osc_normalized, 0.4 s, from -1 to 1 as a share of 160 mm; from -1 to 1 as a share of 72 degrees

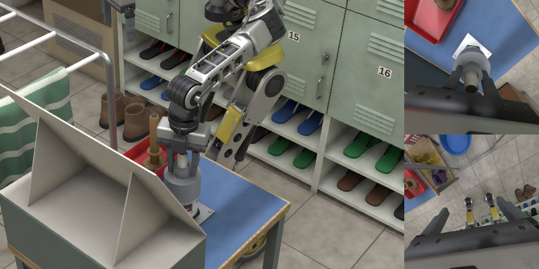R 402 25 247, 0 0 -100, 0 -100 0, 110. L 521 513 145, 0 0 -100, -65 76 0, 44. Camera 1201 1475 1147, -48 -63 -61, -81 58 4

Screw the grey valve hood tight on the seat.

[0.000, 0.000, 0.000, 0.000, 0.000, 0.000, -1.00, 0.001, 0.000, 0.000, -0.005, 0.004, -0.035, 0.40]
